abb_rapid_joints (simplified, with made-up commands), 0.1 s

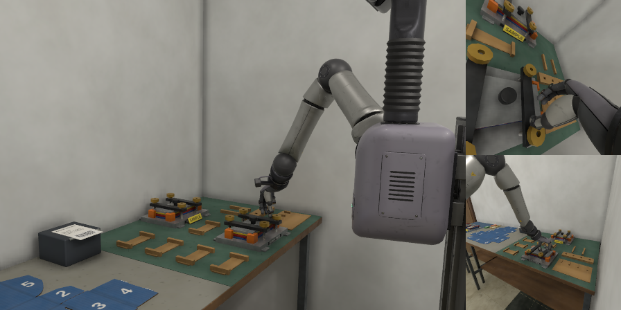R joints 150 37 -25 116 46 27 -41, 410 -442 921, 1 0 -100, 57 -82 0, 30, tips 10 17 104, 19 59 104, 6 60 105, -8 35 50. Torso joints 810. Base. Camera 106 853 1307, 31 -94 -15, -95 -31 2
MoveAbsJ [149.5,36.7,-25.3,116.2,46.1,27.1,-40.9], v10, fine, tool0;
g_MoveTo 29.8;
Set_thumb [9.5,16.8,103.6];
Set_index [19.4,58.5,104.4];
Set_middle [5.8,59.8,104.8];
Set_ring [-8.2,34.9,49.9];
Set_torso [810.2];
Set_base [0.0,0.0,0.0];

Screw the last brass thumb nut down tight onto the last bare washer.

MoveAbsJ [151.5,38.3,-27.9,116.6,43.0,25.9,-41.8], v150, fine, tool0;
g_MoveTo 43.8;
Set_thumb [-7.0,3.3,100.6];
Set_index [19.4,58.6,104.3];
Set_middle [5.9,59.6,104.8];
Set_ring [-8.2,34.9,50.0];
Set_base [-0.1,-0.1,0.0];
